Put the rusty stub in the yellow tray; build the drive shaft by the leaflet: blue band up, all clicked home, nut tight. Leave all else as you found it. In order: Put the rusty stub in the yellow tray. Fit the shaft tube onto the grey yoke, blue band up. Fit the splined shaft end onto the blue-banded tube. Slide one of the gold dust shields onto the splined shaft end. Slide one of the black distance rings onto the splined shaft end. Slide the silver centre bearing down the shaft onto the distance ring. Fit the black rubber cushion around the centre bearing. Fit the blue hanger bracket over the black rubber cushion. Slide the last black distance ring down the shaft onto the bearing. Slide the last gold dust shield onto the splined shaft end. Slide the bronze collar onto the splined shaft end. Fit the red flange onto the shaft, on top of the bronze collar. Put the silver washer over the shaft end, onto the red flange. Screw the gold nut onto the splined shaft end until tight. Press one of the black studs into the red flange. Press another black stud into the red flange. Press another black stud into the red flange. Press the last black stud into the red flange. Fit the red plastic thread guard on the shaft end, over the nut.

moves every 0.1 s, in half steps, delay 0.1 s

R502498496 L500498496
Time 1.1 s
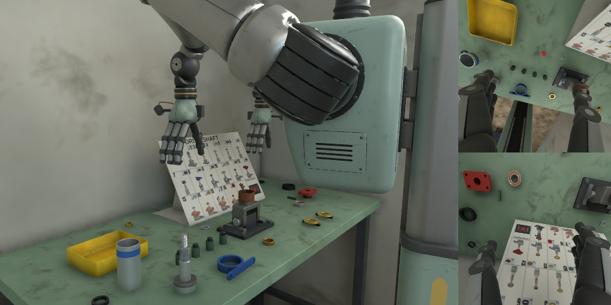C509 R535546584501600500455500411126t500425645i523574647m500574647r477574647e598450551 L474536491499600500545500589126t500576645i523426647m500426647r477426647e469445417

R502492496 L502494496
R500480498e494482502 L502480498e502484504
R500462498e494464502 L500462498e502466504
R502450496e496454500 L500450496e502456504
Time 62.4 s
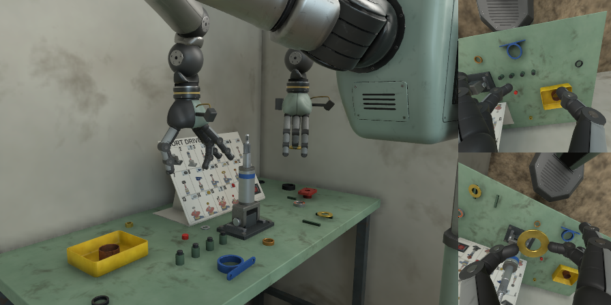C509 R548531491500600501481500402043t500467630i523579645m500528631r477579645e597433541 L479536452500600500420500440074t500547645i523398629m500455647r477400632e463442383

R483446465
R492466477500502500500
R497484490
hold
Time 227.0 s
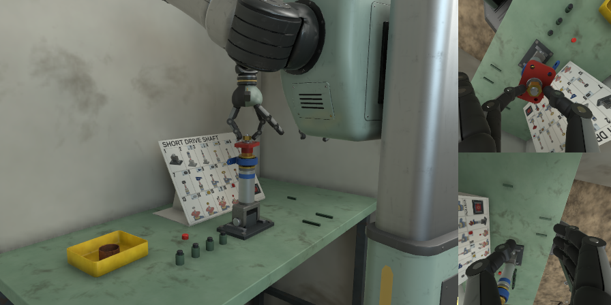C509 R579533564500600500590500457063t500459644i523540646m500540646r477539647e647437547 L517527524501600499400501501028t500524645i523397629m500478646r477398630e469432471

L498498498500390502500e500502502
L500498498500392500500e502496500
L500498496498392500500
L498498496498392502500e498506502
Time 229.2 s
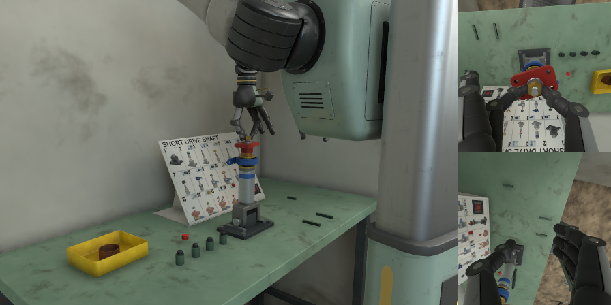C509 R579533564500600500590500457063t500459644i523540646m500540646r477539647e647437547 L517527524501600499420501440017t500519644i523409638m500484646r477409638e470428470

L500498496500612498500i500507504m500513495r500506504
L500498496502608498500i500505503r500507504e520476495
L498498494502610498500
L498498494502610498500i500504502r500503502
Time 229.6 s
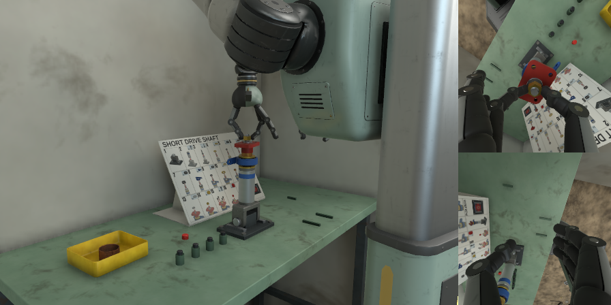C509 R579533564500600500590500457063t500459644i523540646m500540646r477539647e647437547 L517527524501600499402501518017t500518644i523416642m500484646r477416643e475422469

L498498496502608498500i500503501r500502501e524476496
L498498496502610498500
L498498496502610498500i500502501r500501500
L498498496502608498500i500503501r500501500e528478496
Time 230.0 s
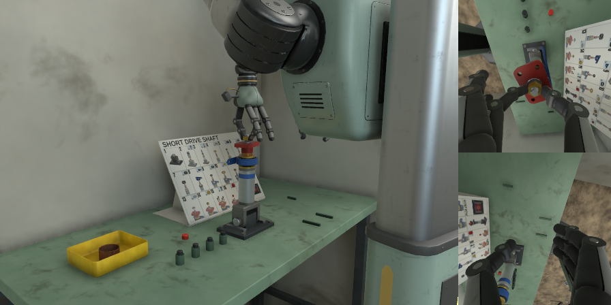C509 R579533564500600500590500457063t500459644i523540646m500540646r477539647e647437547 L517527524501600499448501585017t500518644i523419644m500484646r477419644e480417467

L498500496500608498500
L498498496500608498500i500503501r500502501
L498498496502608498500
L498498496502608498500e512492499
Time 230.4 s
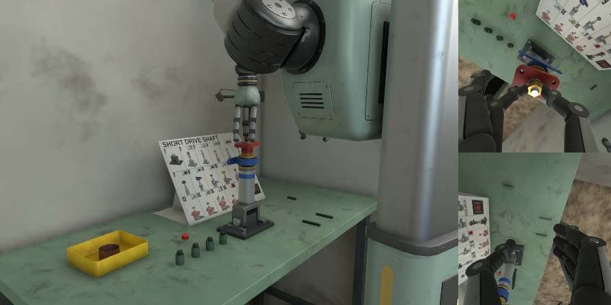C509 R579533564500600500590500457063t500459644i523540646m500540646r477539647e647437547 L517527524501600499527501596017t500518644i523422645m500484646r477421645e486412466

L498498496502610498500
L498500496502608496500e504500502
L500498496502608496500e494506504
L500498498502608498500e498506504
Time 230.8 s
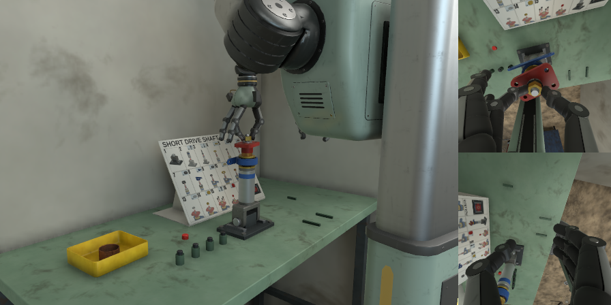C509 R579533564500600500590500457063t500459644i523540646m500540646r477539647e646437547 L517527524501600499589500545017t500519644i523422645m500484646r477421645e488410465

L500498498502608498500e500506504
L500498496502610498500t500493498m500511496r500501500e502502502
L500498496502612498500t500497499m500505498
L500498496502608498500t500501500m500500501r500499500
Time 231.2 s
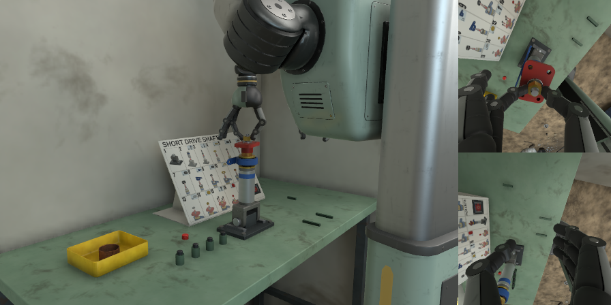C509 R579533564500600500590500457063t500459644i523540646m500540646r477539647e647437547 L517527524501600499594499466017t500519644i523422645m500484646r477422645e487411465

L502498496500572498500m500499500r500499500
Lt500501500
L500500498500506500500t500502500m500500499
Lt500503500m500500499
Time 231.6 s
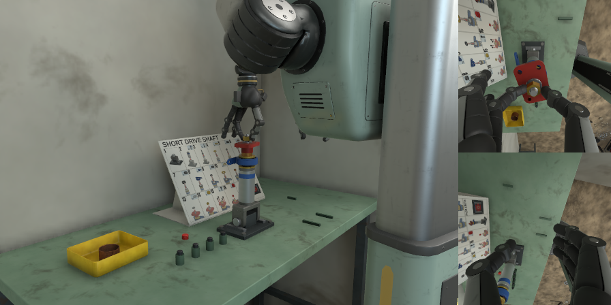C509 R579533564500600500590500457063t500459644i523540646m500540646r477539647e647437547 L517527524501600499571499429021t500520644i523422645m500481647r477421645e491408465

Lm500499499
L500498496500496500500
L500498496500462500500m500499500
L498498498500418500500
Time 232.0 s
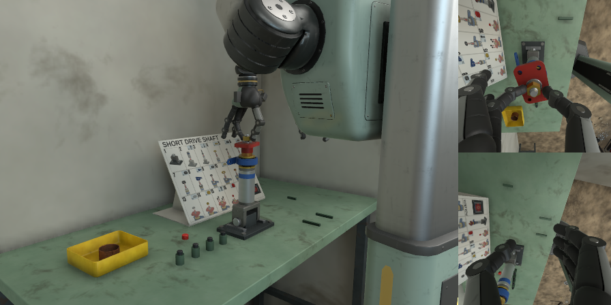C509 R579533564500600500590500457063t500459644i523540646m500540646r477539647e647437547 L517527524500600499574499432025t500522644i523422645m500479646r477421645e491408465

L496498498500394502500
L498498498500390504500i500498499r500499499
L500498496500390502500t500501500i500488494m500499500r500488493
L500498496500390502500i500486492r500483490
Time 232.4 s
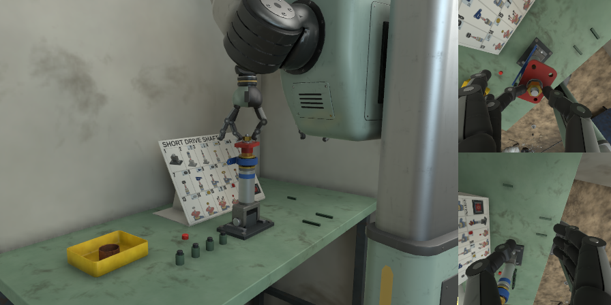C509 R579533564500600500590500457063t500459644i523540646m500540646r477539647e647437547 L517527524500600500600500505025t500522644i523422645m500479646r477421645e485412466

L500500496498392502500t500502500i500486492r500482488
L500500498498390502500i500487491r500488491e483524511
L500498498500390502500i500490493r500492493
L500498498500388504500i500492493r500494495
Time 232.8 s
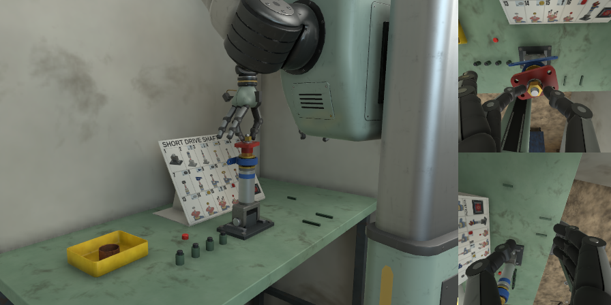C509 R579533564500600500590500457063t500459644i523540646m500540646r477539647e647437547 L517527524501600499565500576028t500524645i523405635m500478646r477402633e479418467

L500500496498388502500i500495496
L498500498500392502500
L498498498500392504500e487522509
L500498498498388502500
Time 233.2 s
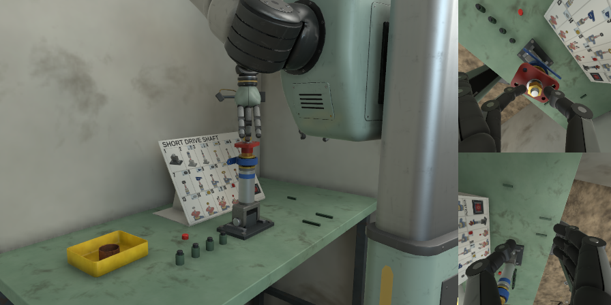C509 R579533564500600500590500457063t500459644i523540646m500540646r477539647e647437547 L517527524500600499487501599028t500524645i523398629m500478646r477398629e474424469

L500498498500388502500
L500498496500390502500e487524509
L500498496500390502500
L498500498498390502500
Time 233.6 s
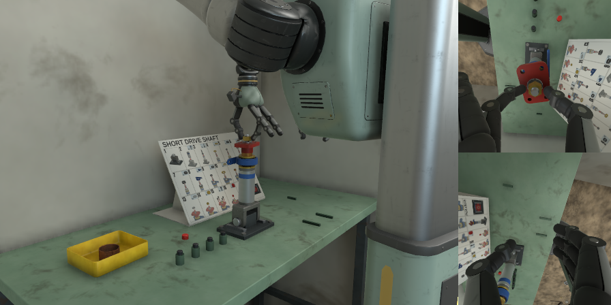C509 R579533564500600500590500457063t500459644i523540646m500540646r477539647e647437547 L517527524500600499418501557028t500524645i523398630m500478646r477397629e471429471

L498500498498388502500e496516506
L500498496500390502500i500500499e502498500
L500498496500390502500
L500498496500392502500i500499499e500504502
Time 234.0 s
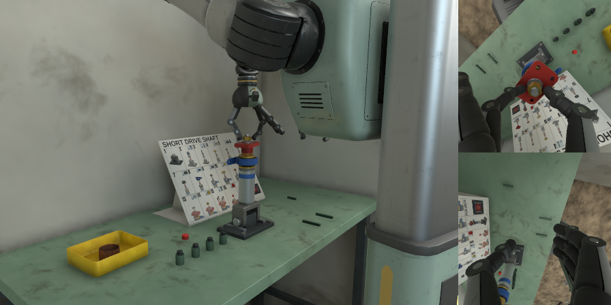C509 R579533564500600500590500457063t500459644i523540646m500540646r477539647e647437547 L517527524501600499403500476028t500524645i523399630m500478646r477397629e469431471

L498500496500388502500e502500500
L498498498500392502500e500500500
L500498498500392502500e500500500
L500498498500390502500
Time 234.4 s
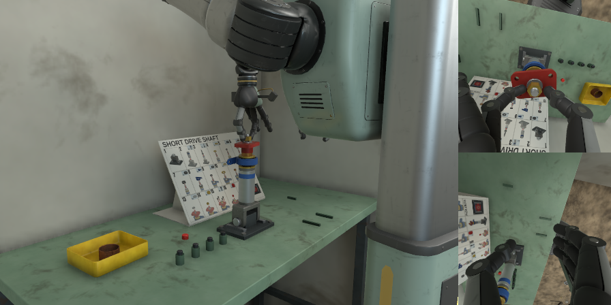C509 R579533564500600500590500457063t500459644i523540646m500540646r477539647e647437547 L517527524501600499452499412028t500524645i523397629m500478646r477397629e469432471

L500498496500428500500e496510504
L498498496500472500500
hold
L500500496
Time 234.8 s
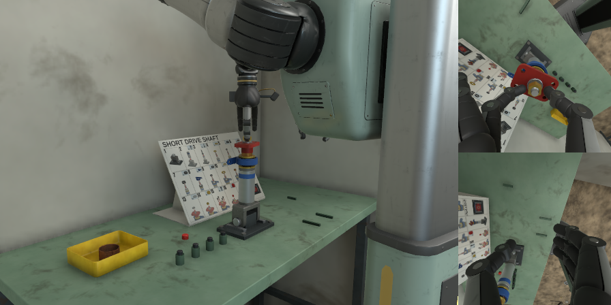C509 R579533564500600500590500457063t500459644i523540646m500540646r477539647e647437547 L517527524501600499494499400028t500524645i523397629m500478646r477397629e468433471

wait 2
Lt500498500m500502500
Lt500496500m500504500
hold
Lt500496500m500504500
Lt500499500m500501500
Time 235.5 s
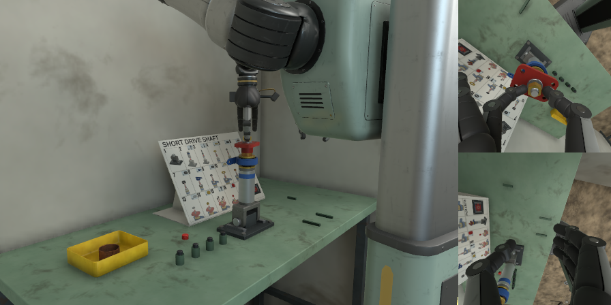C509 R579533564500600500590500457063t500459644i523540646m500540646r477539647e647437547 L517527524501600499494499400021t500520645i523397629m500482646r477397629e468433472

Lt500497499i500503502m500506498r500502502
Lt500494498i500506505m500511496r500506505
Lt500492497i500506505m500514495
L498498496500518498500i500506505m500512496r500506505
L500498496500560498500t500492498i500506505m500513496r500506505
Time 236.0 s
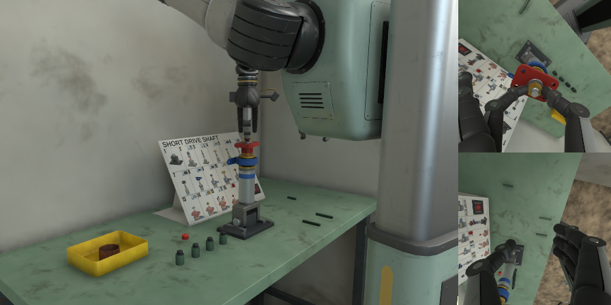C509 R579533564500600500590500457063t500459644i523540646m500540646r477539647e647437547 L517527524501600499489499401017t500519644i523403634m500484646r477403634e468433471

L500498496500596498500i500507505r500506505e514480497
L500498496502608498500i500507504r500507505
L500498496502610498500i500507504r500506504
L498498496500612498500t500492497i500507504r500503502e518474497
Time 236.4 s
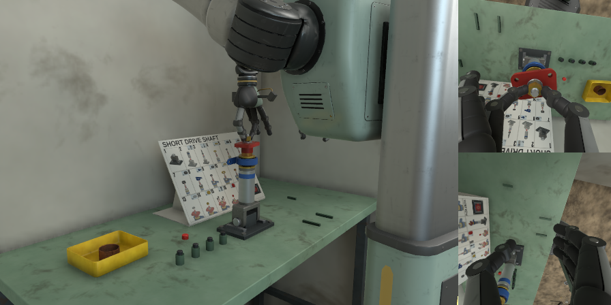C509 R579533564500600500590500457063t500459644i523540646m500540646r477539647e647437547 L517527524501600499430500429017t500519644i523410639m500484646r477409639e470430471

L498500496500610498500i500507504r500503502
L500500496502610498500i500507504r500504502e520476495
L500498496502610498500i500507503m500513495r500503502
L500500496500612498500e524474496
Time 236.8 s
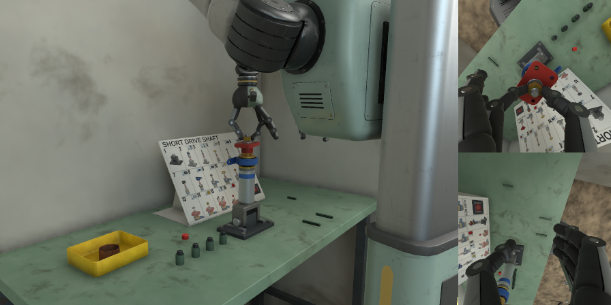C509 R579534564500600500590500457063t500459644i523540646m500540646r477539647e647437547 L517527524500600499400500505017t500519644i523418643m500484646r477414642e474424469

L500500498500608498500i500503502r500502501
L500500498500610498500r500501500
L500500496500610496500e522478496
L500500496502610496500m500512495r500501501
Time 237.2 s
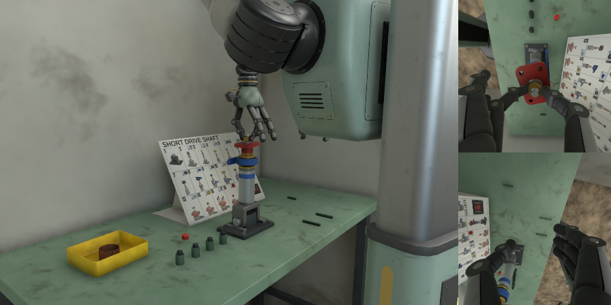C509 R579533564500600500590500457063t500459644i523540646m500540646r477539647e647437547 L517527524500600498436501577017t500519644i523421645m500484646r477416643e479419468

L500500496502610496500r500504502
L500500496500610498500r500503502e528480496
L500500496502612498500r500500499
L500500496502610498500r500500499
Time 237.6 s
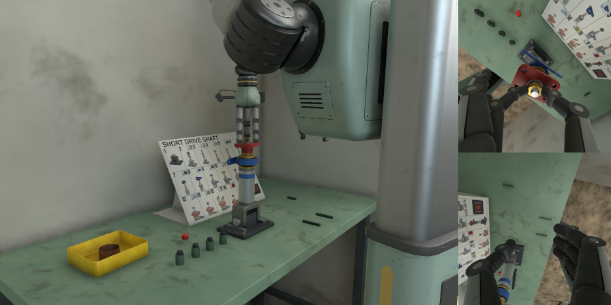C509 R579533564500600500590500457063t500459644i523540646m500540646r477539647e647437547 L517528524500600499514501599017t500519644i523422645m500484646r477418644e484413467

L500500496500610496500e514492501
L500500496500612496500r500504502e502502502
L500500496502610498500e500502502
L500500496502610498500e502502502
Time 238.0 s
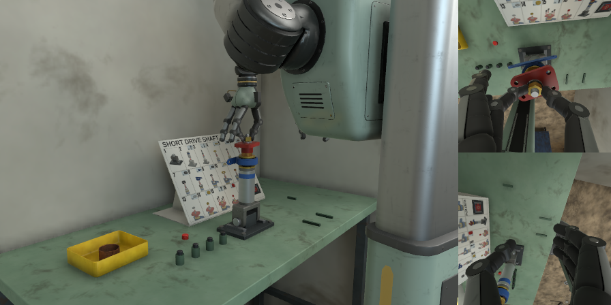C509 R579534564500600500590500457063t500459644i523540646m500540646r477539647e647437547 L517528524500600499583500556017t500519644i523422645m500484646r477419644e488411466

L502500496502610498500e504500502
L502500496500612496500e496504504
L500500494500612496500t500496499m500508498
L500500494500610498500t500499500m500502500
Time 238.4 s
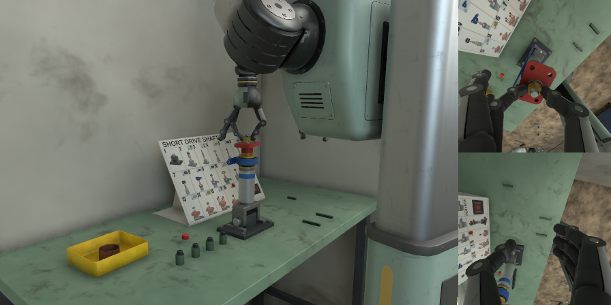C509 R579533564500600500590500457063t500459644i523540646m500540646r477539647e647437547 L517528524501600499597499476017t500518644i523422645m500483646r477422645e488411466

L500500494502594498500t500501500m500501500
L500500496502552498500t500501500m500500499
Lt500502500m500500499
Lt500502500
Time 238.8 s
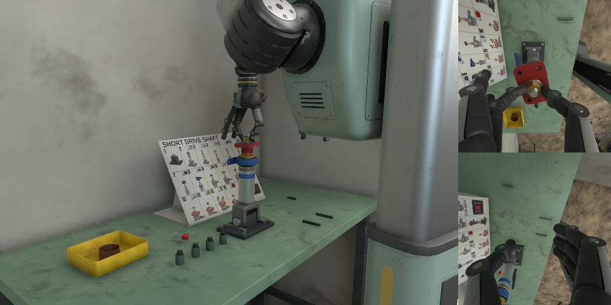C509 R579533564500600500590500457063t500459644i523540646m500540646r477539647e647437547 L517528524501600500571499430021t500519644i523422645m500481646r477422645e492408465

L500498498500500500500t500503500m500499500
Lm500499500
hold
L498498496500482500500
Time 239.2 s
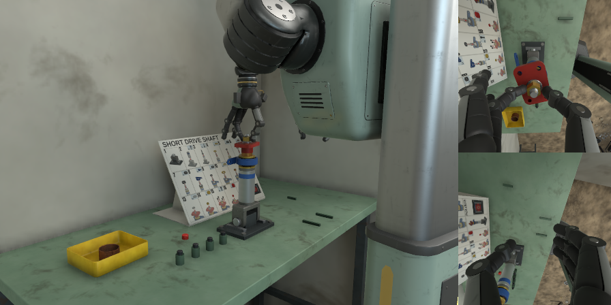C509 R579533564500600500590500457063t500459644i523540646m500540646r477539647e647437547 L517528524501600499571499430024t500522644i523422645m500480646r477422645e492408465

L498498496500440502500
L498498498500404502500
L498500498498394502500i500491495m500499500r500491495
L500500498498392502500
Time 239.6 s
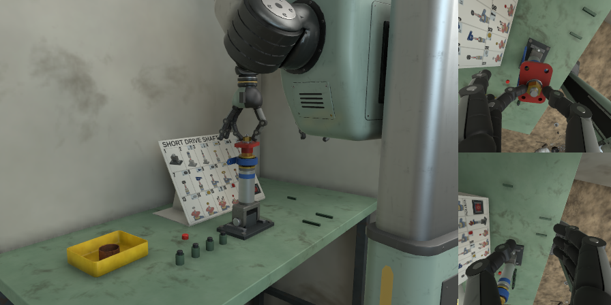C509 R579533564500600500590500457063t500459644i523540646m500540646r477539647e647437547 L517528524501600499596499473025t500522644i523422645m500479646r477422645e488410465

L500498498500390502500
L500498498500392502500t500501500i500490494r500490494
L500498496500392502500i500488492m500499500r500489493
L500498496500392504500i500488491r500488492e483522509
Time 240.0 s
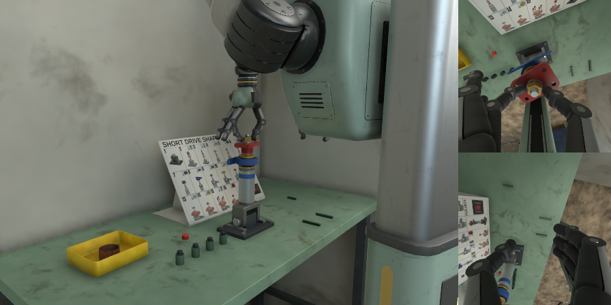C509 R579533564500600500590500457063t500459644i523540646m500540646r477539647e647437547 L517528524501600499585500553026t500523644i523410639m500479646r477410639e481416467

L500500496498392502500t500501500i500491493r500491493
L500500498498390502500i500494495r500494495
L498498498500392502500i500496497r500497497e485524509
L498498498500390502500r500496496
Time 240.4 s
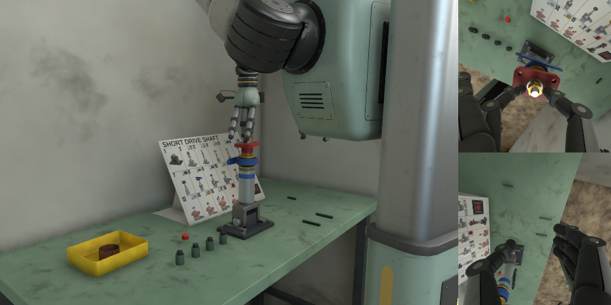C509 R579533564500600500590500457063t500459644i523540646m500540646r477539647e647437547 L517528524501600499518501598028t500524644i523400631m500478646r477401632e476421469

L500498496498392502500i500499499
L500500498498392502500
L498500498500392504500e489522509
L498498498500390504500i500497497
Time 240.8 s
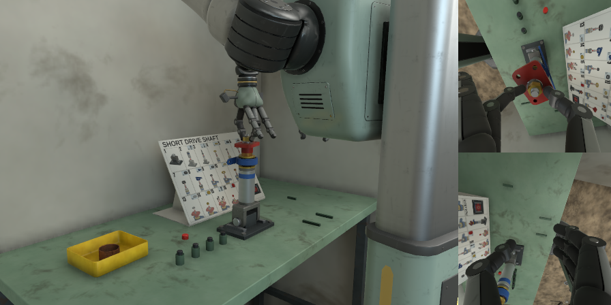C509 R579533564500600500590500457063t500459644i523540646m500540646r477539647e647437547 L517528524501600499440502580028t500524644i523400631m500478646r477401632e472427470

L500498496500390502500
L500500496500390502500i500496496
L498498496498390502500e494516506
L498498498498390502500e502498500
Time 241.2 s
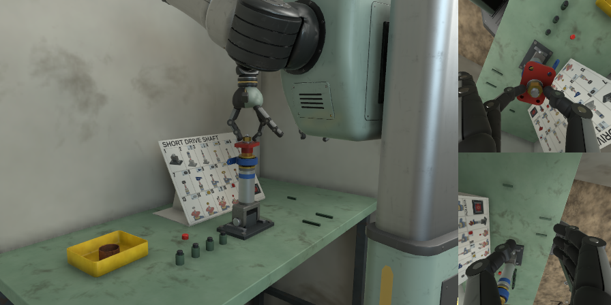C509 R579533564500600500590500457063t500459644i523540646m500540646r477539647e647437547 L517528524500600499401501510028t500524644i523400631m500478646r477401632e469432471

L500498498500390502500i500497498
L500498496500392502500e498504502
L500500496500390502500i500497497e500498500
L500500496500392502500i500499499e500502502
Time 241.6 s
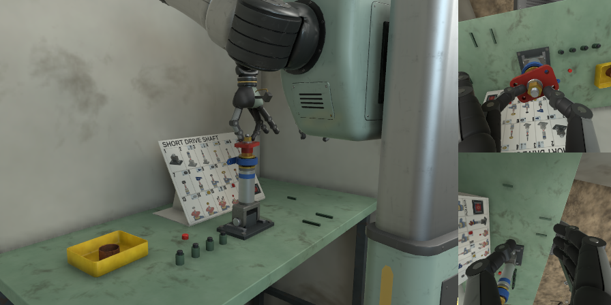C509 R579533564500600500590500457063t500459644i523540646m500540646r477539647e647437547 L517528524501600499425500434028t500524644i523398630m500478646r477401632e469433472

L500500496500390502500e502500500
L498498498500410500500
L498498498500450500500
hold
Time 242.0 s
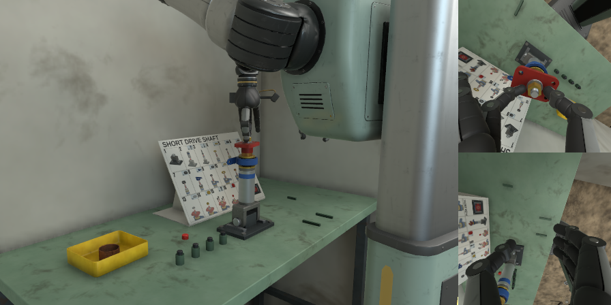C509 R579533564500600500590500457063t500459644i523540646m500540646r477539647e647437547 L517528524501600499488499401028t500524644i523398629m500478646r477401632e468433471

L500498496
hold
hold
Lr500497497
Lt500497500m500504500
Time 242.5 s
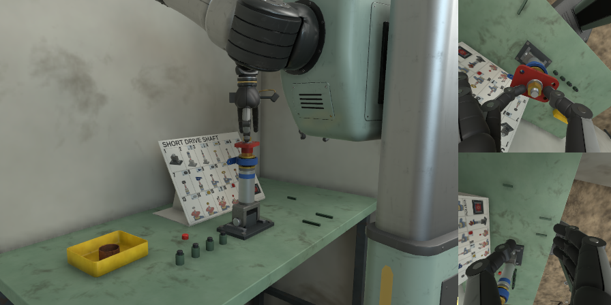C509 R579533564500600500590500457063t500459644i523540646m500540646r477539647e647437547 L517528524501600499490499401028t500524644i523398629m500478646r477401632e468433471

Lt500496500
Lm500504500
Lt500496500m500503500
Lt500498500m500504499r500497497
Lt500495499i500504504m500509497r500499499
Lt500492497i500506505m500514495r500502502
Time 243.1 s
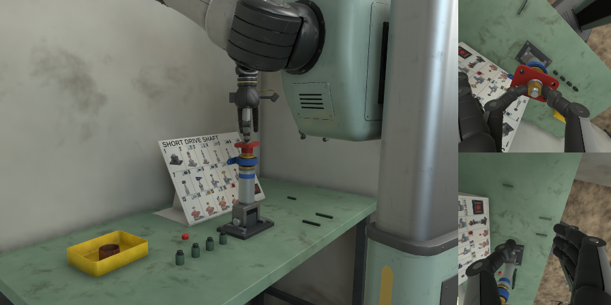C509 R579533564500600500590500457063t500459644i523540646m500540646r477539647e647437547 L517528524501600499490499401020t500520645i523398629m500482646r477402633e468433471

L500498498500502500500i500506505r500505504e504494500
L500498496500536500500t500491497i500506505m500514495r500506504e508486499
L500498496500580498500i500506505r500506504
L500498496502604498500i500507505r500505503e512480497
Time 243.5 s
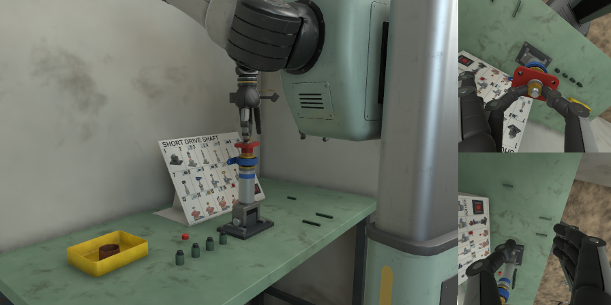C509 R579533564500600500590500457063t500459644i523540646m500540646r477539647e647437547 L517528524501600499461499408017t500518644i523405636m500484646r477409638e469431471

L500498496502610498500r500507504
L500498496500610498500e518474495
L498500496500610498500i500504503r500507504
L500498496502610498500i500505503r500506503
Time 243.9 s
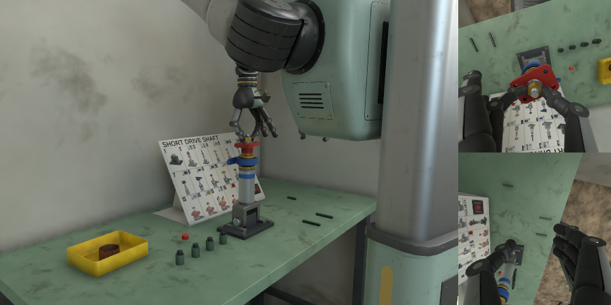C509 R579534564500600500590500457063t500459644i523540646m500540646r477539647e647437547 L517528524501600499410500457017t500518644i523411639m500484646r477414641e472427470

L500498496502610498500e520476495
L500500496500612498500i500501500r500504502
L500498496500608498500i500501500r500504502e524476498
L500498496500610496500i500502501
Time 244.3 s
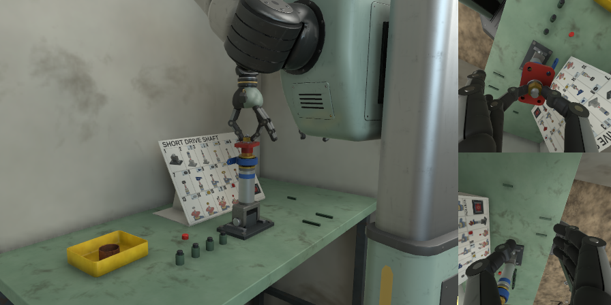C509 R579533564500600500590500457063t500459644i523540646m500540646r477539647e647437547 L517528524500600498407501537017t500519644i523415642m500484646r477420644e476422469

L500500496502608496500i500504502e524478496
L500498496502610498500
L500498496502610498500
L500500496500610498500i500503501e526480498
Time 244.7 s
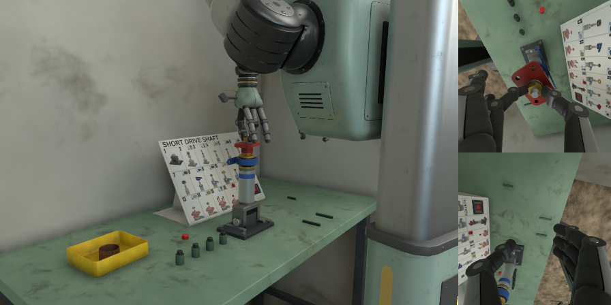C509 R579533564500600500590500457063t500459644i523540646m500540646r477539647e647437547 L517528524500600499465501594017t500519644i523418644m500484646r477422645e481416467

L500498496500608498500
L500498496500608496500
L500500496502608496500i500502501e512494497
L500498496502610498500e506500500
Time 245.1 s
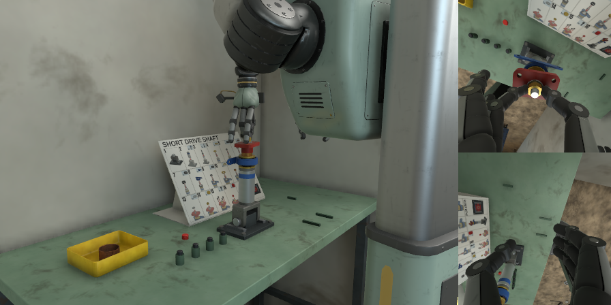C509 R579534564500600500590500457063t500459644i523540646m500540646r477539647e647437547 L517528524500600499546501589017t500519644i523421644m500484646r477422645e487412466

L500498496502608498500e502502502
L500500496500610496500e496504504
L500498496500610496500e500502502
L500498496502610498500e498504504
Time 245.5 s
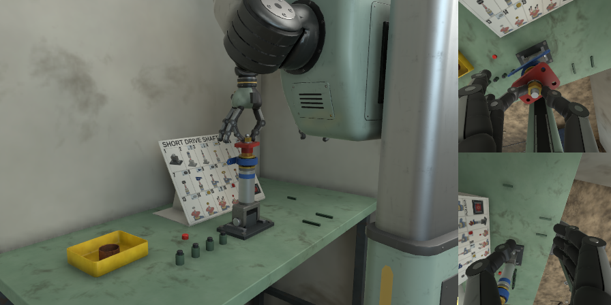C509 R579533564500600500590500457063t500459644i523540646m500540646r477539647e647437547 L517528524501600499596500527017t500519644i523422645m500484646r477422645e487411466

L502498494502610498500t500493497m500511496
L500498494502610498500t500497499m500505499e500502502
L500498494502608498500t500501500m500501500
L500500496500574498500m500500499
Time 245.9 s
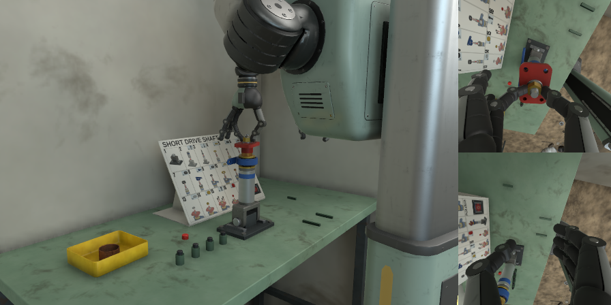C509 R579534564500600500590500457063t500459644i523540646m500540646r477539647e647437547 L517528524500600499585499447018t500518644i523422645m500483647r477422645e488411466

L500500496500528498500t500502500m500500499
Lm500500499
Lt500503500m500499500
L500498498500496500500m500499500
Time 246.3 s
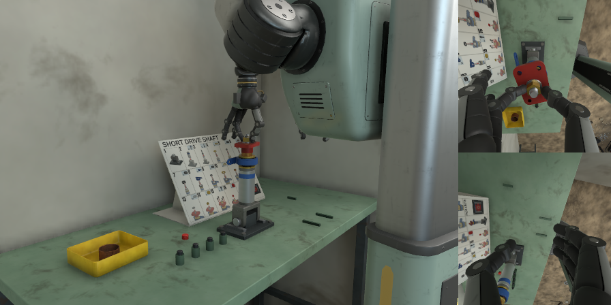C509 R579533564500600500590500457063t500459644i523540646m500540646r477539647e647437547 L517528524501600499571499430022t500520644i523422645m500480646r477422645e489410465

L500498498500462502500m500499500
L500498498500418502500
L498498498500396502500
L498498498498390502500
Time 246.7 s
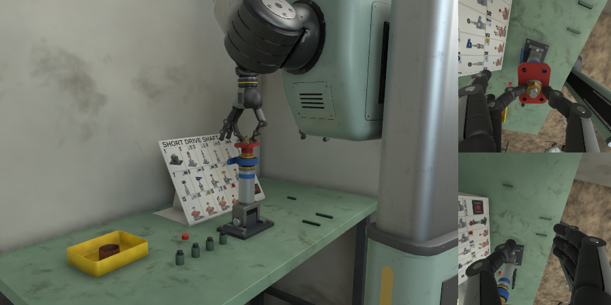C509 R579533564500600500590500457063t500459644i523540646m500540646r477539647e647437547 L517528524501600499593499463025t500522644i523422645m500479646r477422645e487412466

L498500496498390502500
L500500496500390502500
L500498498500388502500t500501500i500488494m500499500r500488493
L500498498498392502500i500486492r500482489e483522509
